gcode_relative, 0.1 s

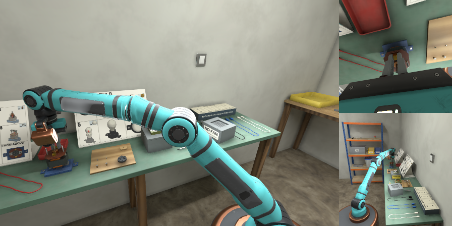R 827 595 107, 0 0 -100, -35 -94 0, 11. Camera 63 644 521, 66 -65 -39, -69 -72 2

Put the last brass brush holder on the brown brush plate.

G91 G1 X0.1 Y-0.5 Z-1.0 A0.0 B0.0 C0.0 S0.0
